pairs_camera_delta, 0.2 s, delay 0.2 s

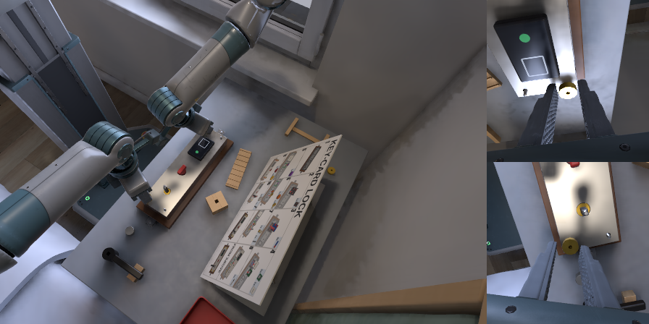R -269 83 794, -5 45 89, 59 73 -34, 32. L -123 -109 928, 19 6 98, -85 -49 20, 29. Base. Camera 852, 5 -45 -89

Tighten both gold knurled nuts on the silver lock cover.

R: position x=+0 y=+0 z=-1 rotation rx=-0.1 ry=+0.0 rz=+0.0 | L: position x=+1 y=-10 z=-16 rotation rx=-0.4 ry=-1.9 rz=-4.1 grip=-1 | base forward=+0 left=+0 turn_left=+0.0
